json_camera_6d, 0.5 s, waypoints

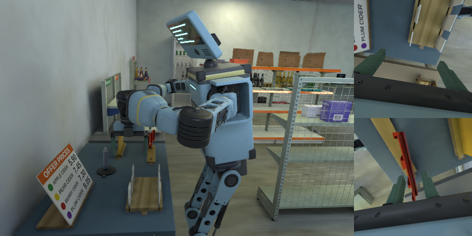R -198 60 1493, -5 96 27, -99 -8 13, 34. L -184 132 885, -3 96 27, 100 1 9, 110. Base. Camera 619, 4 -96 -26
{"right": {"position": [-0.198, 0.060, 1.493], "rotation": [-0.144, 0.256, -0.956, -0.988, -0.085, 0.126], "gripper": 0.034}, "left": {"position": [-0.184, 0.132, 0.885], "rotation": [-0.083, -0.269, 0.960, 0.996, 0.009, 0.089], "gripper": 0.110}, "base": [0.000, 0.000, 0.000]}

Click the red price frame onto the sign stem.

{"right": {"position": [-0.191, 0.074, 1.512], "rotation": [-0.162, 0.258, -0.952, -0.986, -0.087, 0.144], "gripper": 0.034}, "left": {"position": [-0.184, 0.132, 0.885], "rotation": [-0.084, -0.271, 0.959, 0.996, 0.009, 0.089], "gripper": 0.110}, "base": [0.000, 0.000, 0.000]}
